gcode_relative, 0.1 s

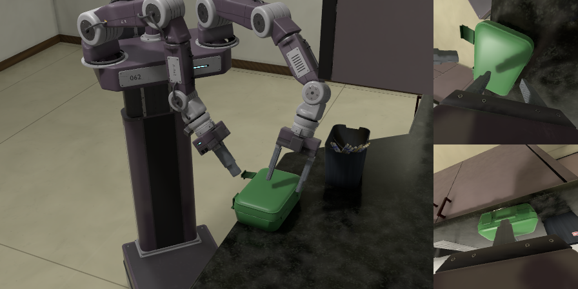R 462 92 94, 50 41 -77, -64 77 0, 0. L 572 196 99, 14 -41 -90, 67 71 -22, 78. Camera 1752 -392 979, -82 27 -50, 33 94 -3

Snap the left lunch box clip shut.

T1 G91 G1 X-9.6 Y14.7 Z-5.9 A0.0 B0.0 C0.0 S3.1
T2 G91 G1 X0.3 Y0.9 Z-7.5
